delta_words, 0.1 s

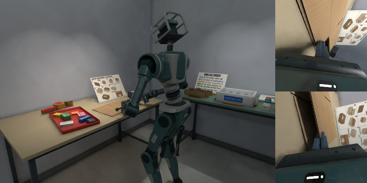R -11 510 1650, -89 44 14, -39 -87 31, 3. L -144 527 1439, -32 52 79, -18 -85 49, 0. Base. Camera 552, 0 24 97, 100 0 0

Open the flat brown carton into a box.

R left 1 away 1 tipaway 0 close 3 L right 2 down 8 near 2 tipnear 1 tipright 1 open 1
